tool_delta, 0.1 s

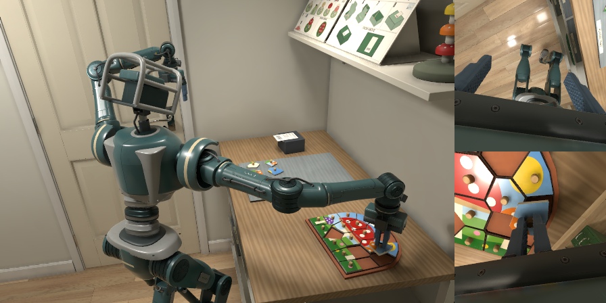R 429 768 844, 0 100 -1, 77 -1 -64, 10. L -271 445 1502, 0 100 0, 86 0 -52, 110. Base. Camera 834, -3 44 90, 100 7 0

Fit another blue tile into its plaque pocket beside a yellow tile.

R494510503500500502490 L500500500 B500500500
